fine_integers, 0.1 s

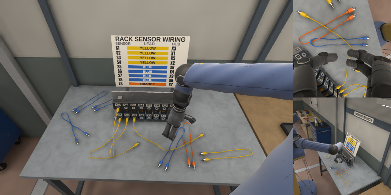R 632 -409 128, -6 4 -100, -81 58 7, 23, tips 0 -23 158, 15 23 160, -15 22 160. Base. Camera 157 -264 853, 72 -1 -70, -2 -100 0
63154,-40948,12803,14244,-27618,-1030,2318,0,-2338,15817,1517,2254,15993,-1517,2208,15962,0,0,0

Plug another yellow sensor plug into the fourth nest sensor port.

61067,-46852,10871,17441,-25683,-636,2309,0,-2375,15810,1517,2308,16005,-1517,2263,15951,0,-11,2
